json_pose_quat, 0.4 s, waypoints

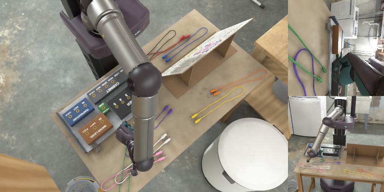R 363 -150 41, -41 59 -69, -84 -54 3, 1, tips 16 36 123, 16 60 124, 6 44 73, -10 40 65, -21 39 59. Base. Camera 677 -249 1149, -33 21 -92, 63 77 -5
{"arm": {"position": [0.363, -0.150, 0.041], "rotation": [0.175, -0.806, 0.444, 0.351], "gripper": 0.001, "thumb": [0.016, 0.036, 0.123], "index": [0.016, 0.060, 0.124], "middle": [0.006, 0.044, 0.073], "ring": [-0.010, 0.040, 0.065], "little": [-0.021, 0.039, 0.059]}, "base": [0.000, 0.000, 0.000]}

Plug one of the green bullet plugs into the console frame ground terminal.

{"arm": {"position": [0.363, -0.151, 0.010], "rotation": [0.192, -0.777, 0.426, 0.422], "gripper": 0.000, "thumb": [0.015, 0.034, 0.124], "index": [0.016, 0.060, 0.125], "middle": [0.006, 0.043, 0.074], "ring": [-0.011, 0.041, 0.066]}}
